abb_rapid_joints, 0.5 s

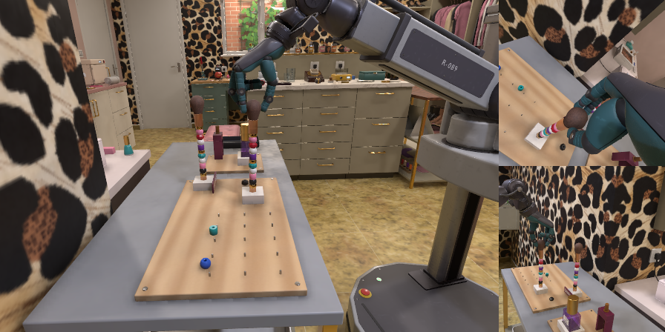R joints 1 112 67 -4 -76 6, 667 -4 220, 0 -1 -100, 99 -12 0, 28, tips 15 25 122, 24 68 124, 6 67 123, -9 31 78, -18 32 70. Torso joints 525. Base. Camera 808 599 316, -20 -91 -35, -98 22 -2
MoveAbsJ [0.6,112.3,66.8,-4.2,-75.5,6.0], vmax, fine, tool0;
g_MoveTo 27.8;
Set_thumb [15.2,25.0,122.3];
Set_index [23.9,68.2,123.6];
Set_middle [6.5,67.3,122.8];
Set_ring [-8.6,31.0,78.3];
Set_little [-18.2,31.9,70.3];
Set_torso [524.7];
Set_base [0.0,0.0,0.0];

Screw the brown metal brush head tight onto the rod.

MoveAbsJ [-0.5,112.3,67.2,-7.8,-76.0,11.6], vmax, fine, tool0;
g_MoveTo 7.9;
Set_thumb [19.0,59.1,107.7];
Set_index [21.3,47.2,118.2];
Set_middle [5.2,51.1,116.3];
Set_ring [-8.5,29.6,73.0];
Set_little [-15.9,31.2,64.9];
